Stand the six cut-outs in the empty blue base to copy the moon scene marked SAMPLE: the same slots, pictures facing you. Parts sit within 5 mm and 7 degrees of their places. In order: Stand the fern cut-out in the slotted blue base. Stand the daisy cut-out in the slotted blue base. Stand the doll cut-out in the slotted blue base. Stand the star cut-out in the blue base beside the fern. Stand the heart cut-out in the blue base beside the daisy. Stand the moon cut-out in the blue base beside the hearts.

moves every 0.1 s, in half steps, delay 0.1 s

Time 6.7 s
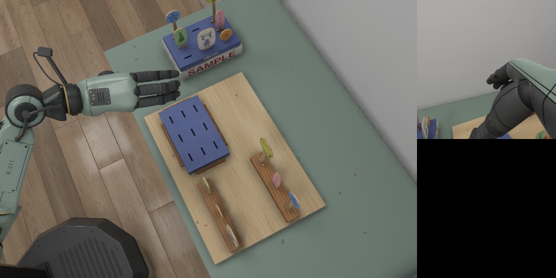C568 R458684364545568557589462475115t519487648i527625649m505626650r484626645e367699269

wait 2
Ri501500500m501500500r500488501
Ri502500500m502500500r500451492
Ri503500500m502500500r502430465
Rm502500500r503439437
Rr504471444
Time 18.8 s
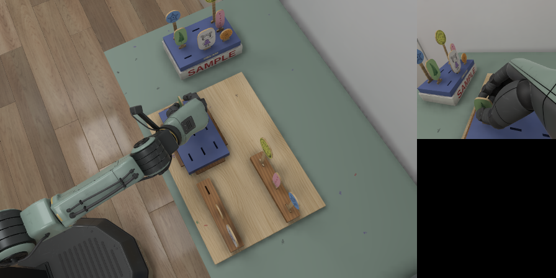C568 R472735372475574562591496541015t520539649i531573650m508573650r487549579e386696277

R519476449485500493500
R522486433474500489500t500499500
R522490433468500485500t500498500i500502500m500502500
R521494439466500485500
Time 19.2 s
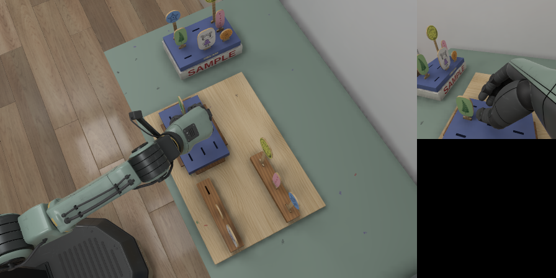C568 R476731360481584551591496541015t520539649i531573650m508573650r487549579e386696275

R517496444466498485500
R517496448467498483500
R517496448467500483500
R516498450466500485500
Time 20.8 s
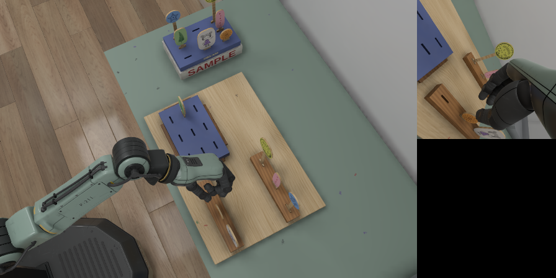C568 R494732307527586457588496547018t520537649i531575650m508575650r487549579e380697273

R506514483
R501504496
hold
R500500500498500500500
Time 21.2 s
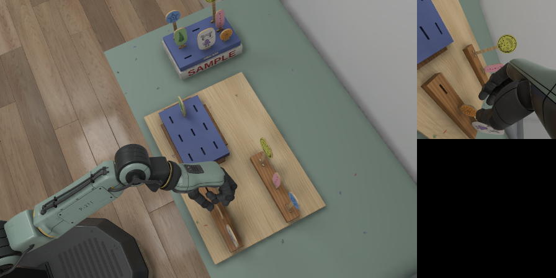C568 R495734304529584454588496547018t520537649i531575650m508575650r487549579e379698272

hold
hold
R504522493
R507544485t500503500i500497500m500497500
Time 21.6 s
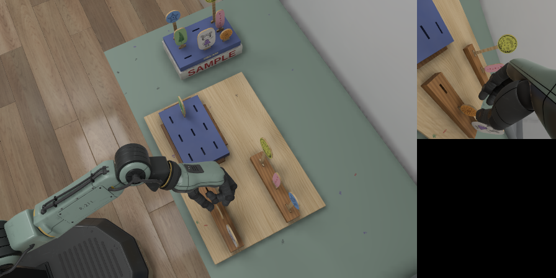C568 R495735304529583453588496547018t520537649i531575650m508575650r487549579e379698272

R507550485t500505499i500497499m500497499
R506544489t500502500
R501526494i500499500
hold
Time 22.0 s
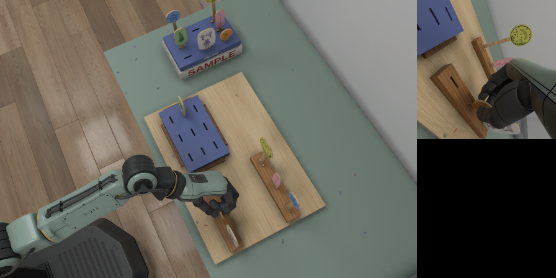C568 R497745301529584453588496547012t520541649i530572649m508572650r487549579e379698271

hold
R500500500t500502500i500498500m500499501
Rt500506500i500495500m500496501
Ri500494500m500495500
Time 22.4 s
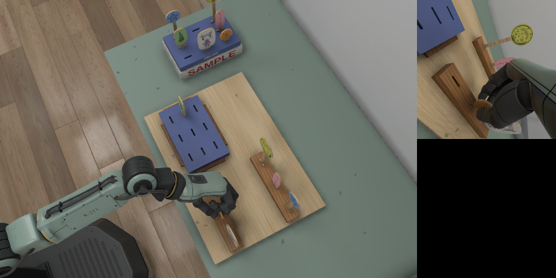C568 R497745301529583453588496547010t520542649i531570650m508571650r487549579e378698271

Rt500506500i500494500m500494500
Rt500506500i500494500m500494500
Rt500501500m500495500
Rt500505498i499497499m500499499
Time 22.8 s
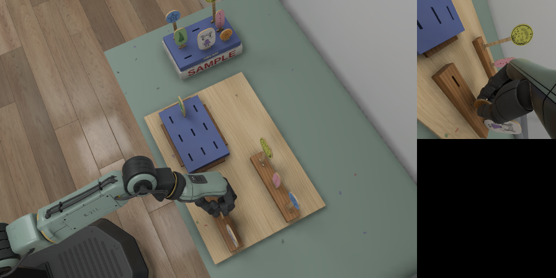C568 R496745301529583453588496547001t520545650i531565651m508566651r487549579e378698271

Rt500507497i499497498m500499498r500500497
Ri499498498r500500496
hold
Rt501506498r500500497
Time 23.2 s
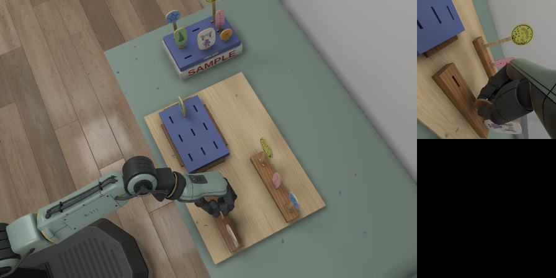C568 R497745301529584453588496547000t519546649i531565650m509566650r487549576e378698271

Rr500500497
hold
R500496500r500501498
R500482500
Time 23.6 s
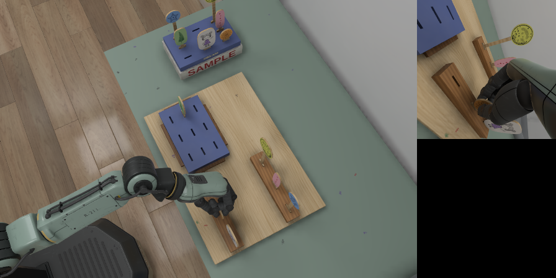C568 R497745301529583453588496547000t520546649i531565650m509566650r487549573e378698271

R500466502
R496462509
R489468522
R479480545500500500500
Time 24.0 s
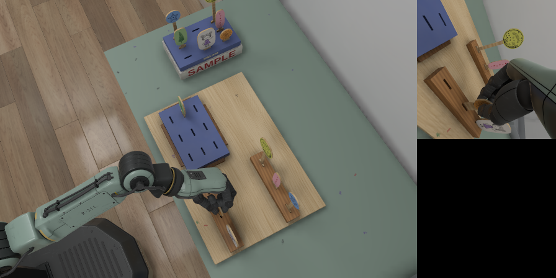C568 R496738302529584453588496547000t520546649i531565650m509566650r487550572e379698271

R468488565
R459492579
R456496585
R456498587
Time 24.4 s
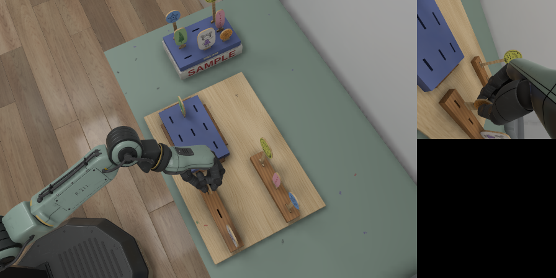C568 R488736317529583453588496547000t520546649i531565650m509566650r487550572e378698274

R458500587
R461502580
R466504569
R476512546
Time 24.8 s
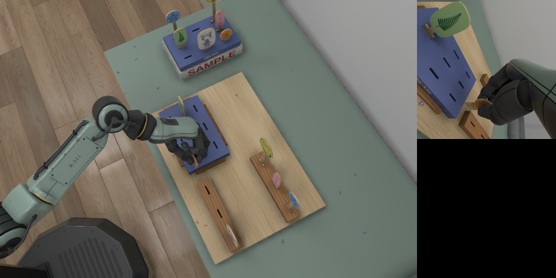C568 R478736337529583453588496547000t520546649i531565650m509566650r487550572e380696282

R487520524
R496514509
R500504502
hold
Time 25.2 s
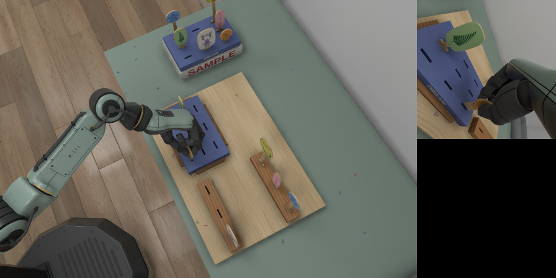C568 R476739341529583453588496547000t520546649i531565650m509566650r487550572e380696284

hold
R500504498
R500510498500502500500
R500514498
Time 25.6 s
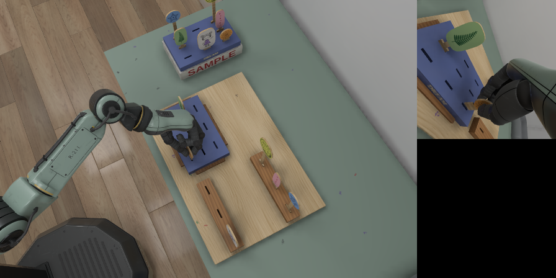C568 R476739341529584453588496547000t520546649i531565650m509566650r487550572e380696283

R500512500
Rm499497498r500501499
R500502500
hold
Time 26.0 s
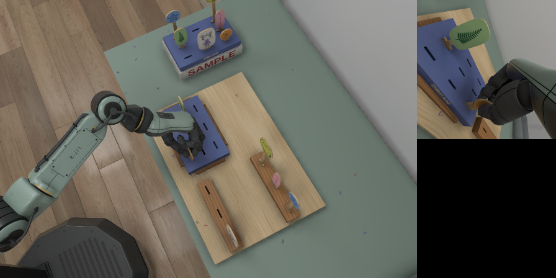C568 R476741341529583453588496547000t520546649i531565650m508566649r487550571e380696283

hold
R500506500
R500512500
R500512500
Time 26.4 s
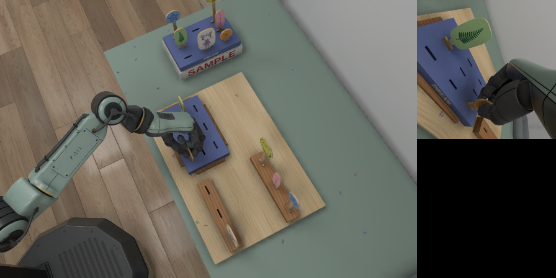C568 R476742341529584453588496547000t520546649i531565650m508566649r487551571e380696283

R500508500
R500504500
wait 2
Rt500503500i500499500m500499500
Rt499500500i500499500m500499500
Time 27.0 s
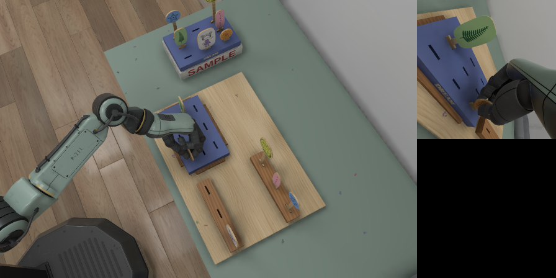C568 R476744341529584453588496547000t520546649i531565650m508566649r487551571e380696283

Rt500499500i500501500m500501500
hold
Rt500499500i500502500m500502500
Ri500502500m500502500
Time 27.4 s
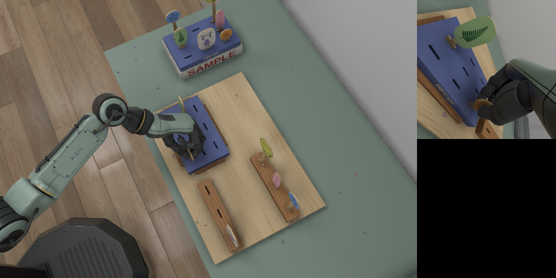C568 R476744341529584453588496547003t519545649i531566650m508567650r487551571e380696283

Rt500495500i500505500m500505500
Ri500505500r500499504
Rr500499506
Rr500499506
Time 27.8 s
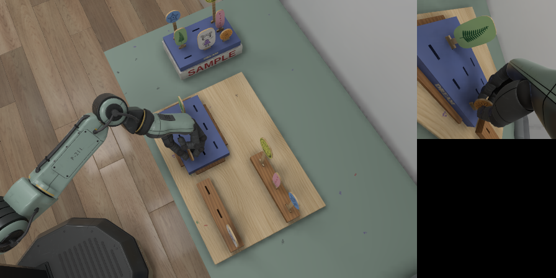C568 R476744341529584453588496547011t519541649i531571650m508571649r487550572e380696283

Rr500499505
hold
hold
hold
R505484487
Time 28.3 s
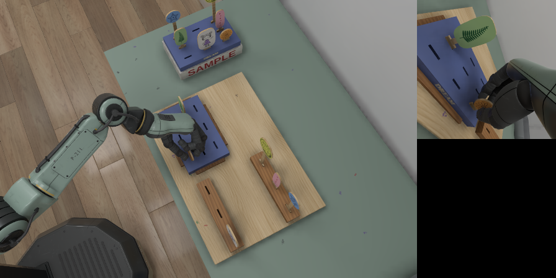C568 R476744341529584453588496547013t519540649i531572650m508572650r487549579e380696283

R514468470
R527464448
R537464428t500499500i500501500m500501500
R541464417t500497500i500503500m500503500
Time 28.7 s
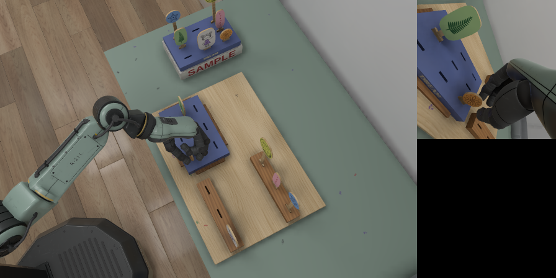C568 R481738332529584453588496547013t519540649i531572650m508572650r487549579e380697279

R544466413
R544466413
R544466413
R544468413
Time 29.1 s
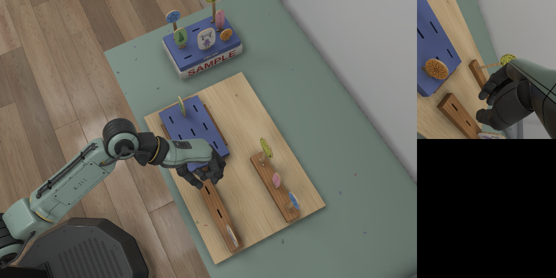C568 R489731315528584454588496547019t519537649i531575650m508575650r487549579e379697275

R544468415
R541472421498498498500
R535480428
R525494448
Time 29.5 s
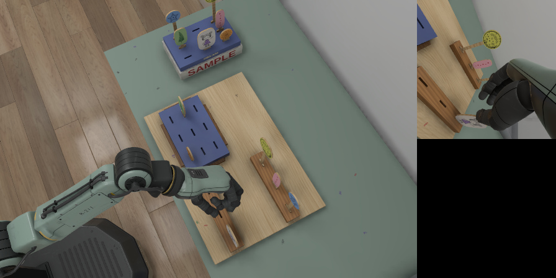C568 R499724296529584454588496548019t519537649i531575650m508575650r487549579e382697271

R516506471
R507508487
hold
hold
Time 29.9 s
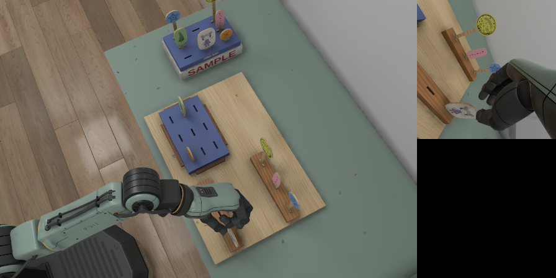C568 R503724288530583454588495548019t519537649i531575650m508575650r487549579e383697270

R500500500
R500504498
R503516495
R506530491
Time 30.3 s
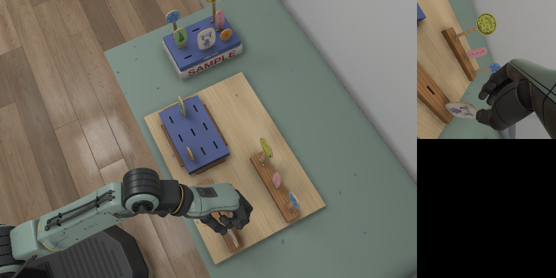C568 R503725288530583453588495548019t519537649i531575650m508575650r487549579e382697270

R507538487
R505542487t500503500i500497500m500499500
R504538491500500500500i500498500m500499500
R501528494t501507498i500497499m500498499r500500498
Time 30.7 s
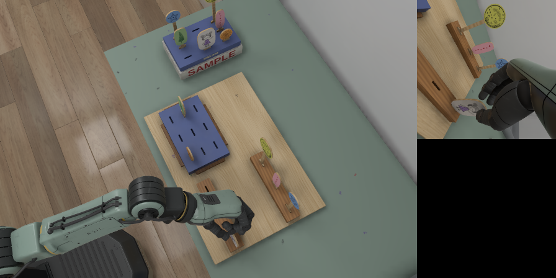C568 R504732285529583453588496548019t519537649i531575650m508575650r487549579e382697269

R500514498t500501500i500499500m500498500r499500500
Rr500500501
hold
R500500500t500501500i500498500
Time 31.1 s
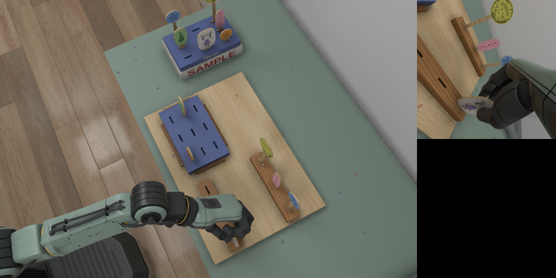C568 R505736285529583453588496548014t519540649i531572650m508573650r487549580e381698269

Rt500505500i500495500m500496500
Rt500506500i500494500
Rt500505500i500494500m500495500
Rt500505500i500494500m500495500
Rt500505499i500495499
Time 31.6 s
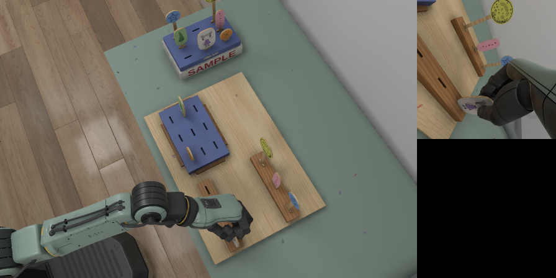C568 R505736285529583453588496548004t519545649i531567650m508569650r487549580e381698269

Rt500500499i500499499m500495500
Rt500504499i499496499m500499500
Rt501508498i499495499m500499499r500500497
Rr500500496
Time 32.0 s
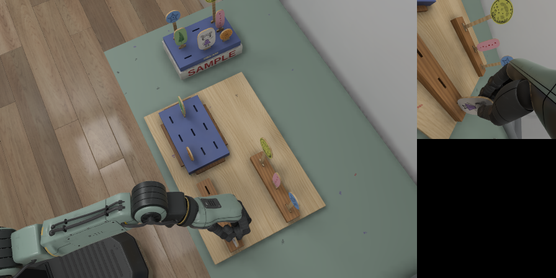C568 R505736285530583453588496548001t519544649i531565650m508565650r487549580e381698269

hold
Rt501506498m500498499r500500496
hold
Rr500500497
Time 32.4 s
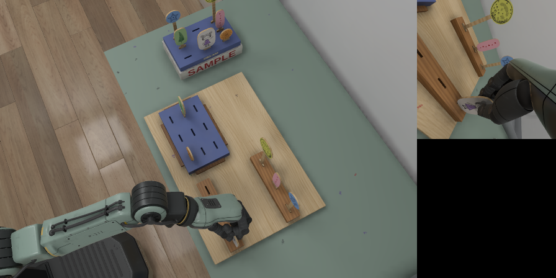C568 R505736285530583453588496548000t519546649i532565651m508566650r487549576e381698269

Rr500501497
R500498500
R500482500
R500464502
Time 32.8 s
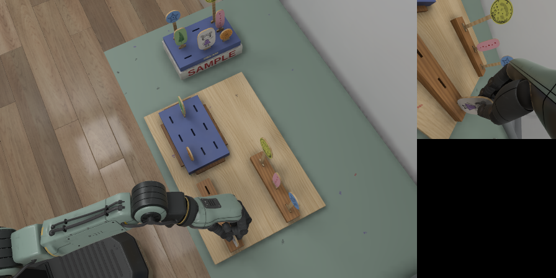C568 R505736285529583453588496548000t520546649i532565651m508566650r487550572e381698269

R497460514
R492468527
R483480552
R476490577
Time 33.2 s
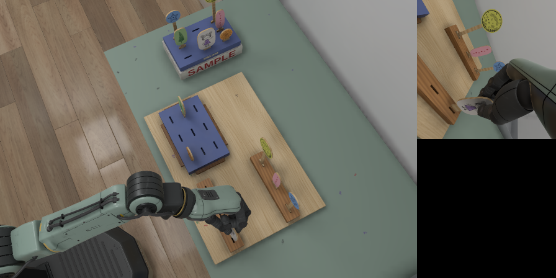C568 R503728291530583453588495548000t519546649i531564651m508566650r487550571e382697270

R473494591
R470496596
R470498596
R470500596
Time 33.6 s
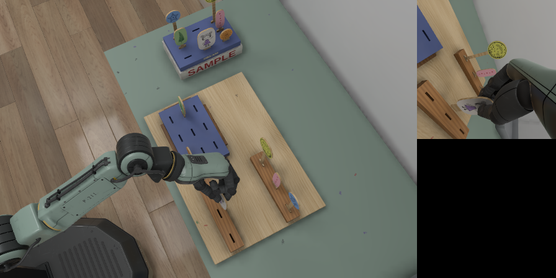C568 R497727309530583453588495548000t519546649i531564651m508566650r487550571e383697274

R468500596
R464498597
R460498594
R457498591
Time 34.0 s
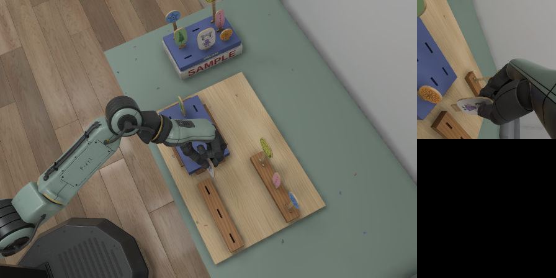C568 R489726331530583453588495547000t519546649i531564651m508566650r487550571e385695282

R448498585
R441498578
R438500565
R439504551
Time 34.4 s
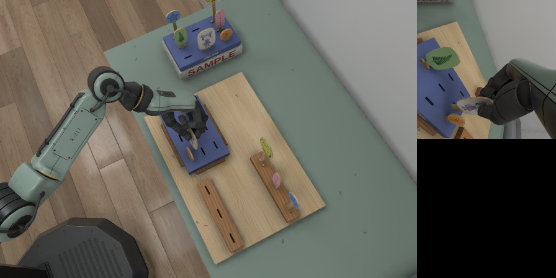C568 R477726349530583453588495548000t519546649i531564651m508566650r487550571e385693290

R457516532
R479522514
R493516505
R498506502
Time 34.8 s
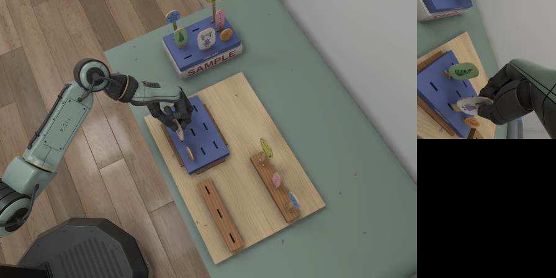C568 R469729355530583453588495547000t519546649i531564651m508566650r487550571e382693292

hold
hold
R500502498505506497500
R501504496507510493500
hold
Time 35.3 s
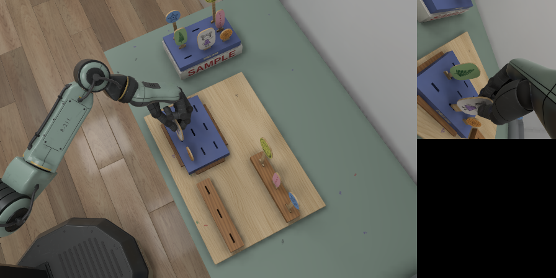C568 R469730355529584454589494546000t519546649i531564651m508566650r487550571e382693292

R500500500500502498500
hold
hold
R500502500
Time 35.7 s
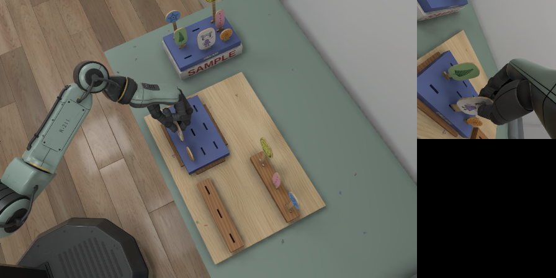C568 R469730355530584454590491543000t519546649i531564651m508566650r487550571e381693292

R500504500
R500508500
R500512500
hold
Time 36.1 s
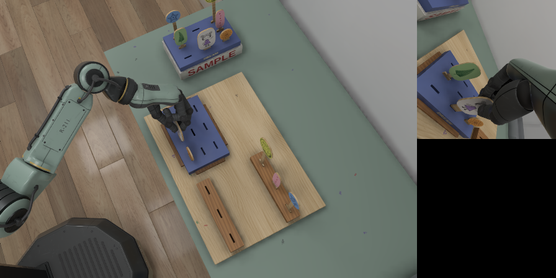C568 R469731355530584454590491543000t519546649i531564651m508566650r487550571e381693292

hold
hold
R500506500
R500512500
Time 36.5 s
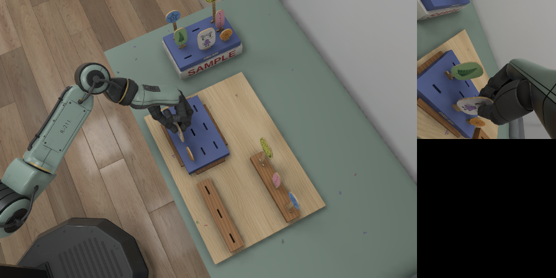C568 R469732355530584454590491543000t519546649i531564651m508566650r487550571e381693292

R500512500
R500508500
R500504500
Rm500497498
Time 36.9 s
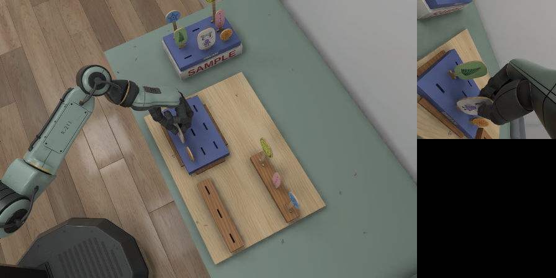C568 R469735355530584454590491543000t519546649i531564651m508566650r487550571e381694292

hold
hold
Rt501503499i499498499m500499499
Rt499500500i500499500m500500501
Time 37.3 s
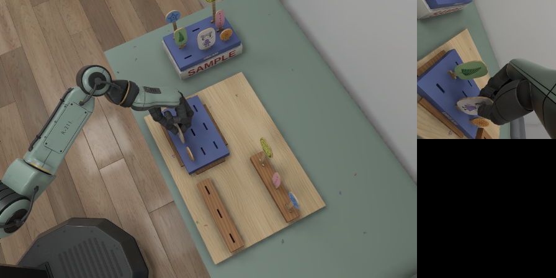C568 R469735355530584454590491543000t519546649i531564651m509566649r487550571e381694292

Rt500499500i500501500m500501500
Ri500501500
Rt500499500i500502500m500501500
Rt500499500i500502500m500502500
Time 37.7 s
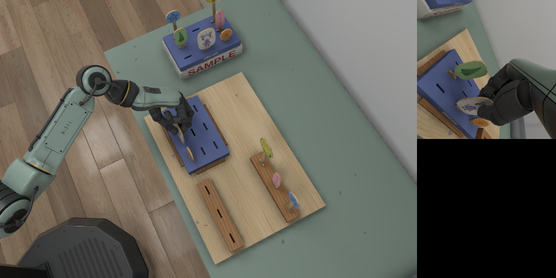C568 R469735355530584454590491543003t519544649i531565651m509567650r487550571e381694292

Rt500495500i500505500m500505500
Ri499508500m500506500r500499504
Ri499506499m500504500r500499506
Rr500499506
